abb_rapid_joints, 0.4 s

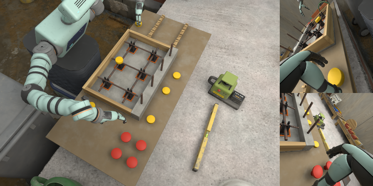R joints 123 84 -76 65 141 -88 1, 699 -375 362, 0 0 -100, 82 57 -1, 81, tips 13 -11 103, 18 90 104, 3 89 106. L joints 119 135 -93 129 150 -69 -31, 421 363 240, 0 0 -100, -51 86 0, 66, tips 13 0 105, 18 -79 105, 4 -79 105. Torso joints 31. Base. Camera 954 -592 1217, -23 41 -88, 88 48 0
T_ROB_R: MoveAbsJ [123.5,84.0,-76.5,64.6,140.7,-87.6,0.6], vmax, fine, tool0;
T_ROB_R: g_MoveTo 80.6;
T_ROB_R: Set_thumb [12.5,-10.9,103.0];
T_ROB_R: Set_index [18.2,89.7,104.0];
T_ROB_R: Set_middle [3.2,89.5,105.5];
T_ROB_L: MoveAbsJ [119.2,134.9,-92.8,128.6,150.0,-69.1,-31.1], vmax, fine, tool0;
T_ROB_L: g_MoveTo 66.4;
T_ROB_L: Set_thumb [12.6,0.4,104.9];
T_ROB_L: Set_index [17.9,-78.7,105.3];
T_ROB_L: Set_middle [3.7,-78.5,105.0];
Set_torso [31.4];
Set_base [0.0,0.0,0.0];

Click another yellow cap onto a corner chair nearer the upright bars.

T_ROB_R: Set_thumb [12.5,-11.0,103.7];
T_ROB_R: Set_index [17.9,90.1,103.9];
T_ROB_R: Set_middle [3.3,89.9,105.1];
T_ROB_L: MoveAbsJ [118.7,134.0,-93.8,128.6,148.8,-68.0,-31.9], vmax, fine, tool0;
T_ROB_L: g_MoveTo 59.3;
T_ROB_L: Set_thumb [12.6,-2.6,104.9];
T_ROB_L: Set_index [17.9,-73.7,105.4];
T_ROB_L: Set_middle [3.7,-73.5,105.0];
Set_base [-0.2,0.0,0.0];
